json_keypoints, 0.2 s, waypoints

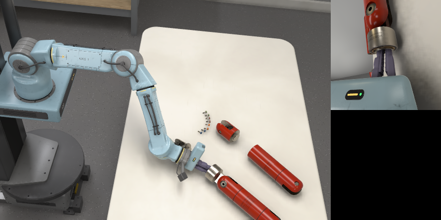R 790 -308 28, 93 -23 -29, -35 -32 -88, 5. Base. Camera 627 -1206 1317, -1 67 -74, 99 8 6
{"arm": {"points": [678.0, -280.0, 62.6, 793.9, -303.7, 38.8, 785.1, -311.7, 17.1]}, "base": [0.0, 0.0, 0.000]}

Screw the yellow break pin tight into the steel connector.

{"arm": {"points": [713.1, -245.1, 101.2, 799.6, -295.8, 33.9, 780.3, -315.5, 29.6]}, "base": [0.3, 0.0, 0.000]}
